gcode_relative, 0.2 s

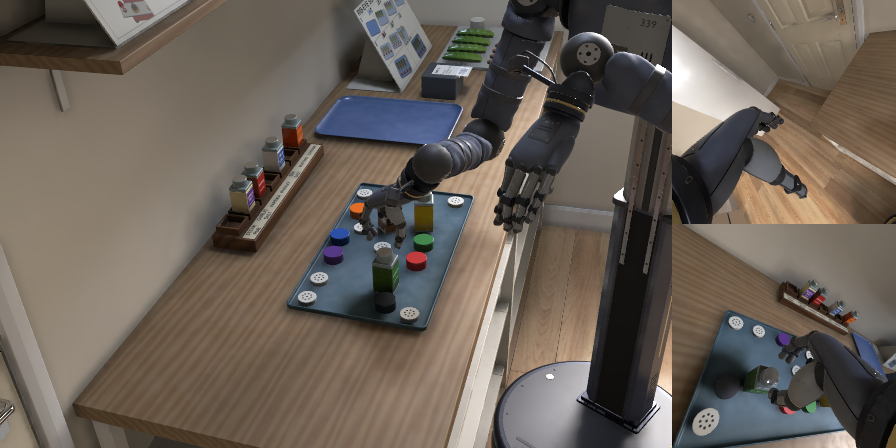R 482 -289 997, 0 0 -100, 12 -99 0, 49, tips 15 15 124, 24 78 125, 7 79 125, -10 41 66, -21 39 59. L 565 84 1265, 0 0 -100, -100 0 0, 96, tips 15 12 123, 21 -106 124, 4 -106 125, -13 -107 122, -28 -104 102. Base. Camera 1422 618 1882, -56 -63 -54, -71 70 -7

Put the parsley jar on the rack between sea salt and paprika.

T1 G91 G1 X0.1 Y0.2 Z-17.1 A0.0 B0.0 C0.0 S49.1
